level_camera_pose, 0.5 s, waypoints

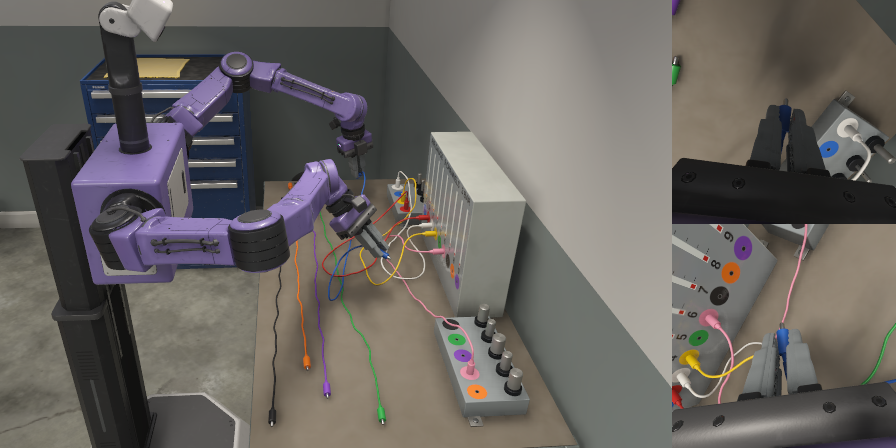R 111 703 1120, 64 75 -16, -60 36 -71, 12. L 80 730 1602, 14 98 12, 87 -18 46, 12. Base. Camera 1684, 1 50 87, 100 -2 0
R528676530564575484440536429012 L520682650514598512587482546012 B500500500

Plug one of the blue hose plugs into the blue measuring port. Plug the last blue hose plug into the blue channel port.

R542677582572562531481560422000 L539681647541587473569489572000
